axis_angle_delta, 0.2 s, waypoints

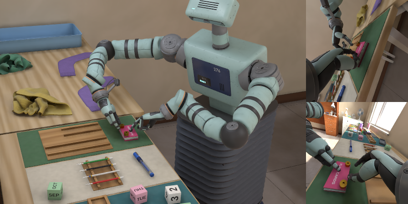R 511 -149 50, -32 42 -85, 71 70 7, 17, tips 14 18 105, 13 60 106, 5 36 62. L 449 -72 13, 37 -4 -93, -61 74 -27, 0, tips 28 -65 79, 24 -91 102, 5 -34 53. Base. Camera 1491 948 868, -66 -61 -44, -70 72 4

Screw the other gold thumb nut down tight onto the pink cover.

right position: 0.2 1.0 -0.1; rotation: -0.35 -0.56 0.75 11.3; gripper: 1.5; thumb: -0.1 0.2 0.0; index: 0.0 -0.1 0.0; middle: 0.0 0.0 0.0
left position: 0.2 0.2 -1.3; rotation: 0.83 0.54 0.13 3.5; thumb: 0.0 0.0 0.1; index: 0.0 2.1 0.4; middle: 0.0 0.0 0.0
base: 0.0 0.0 0.0
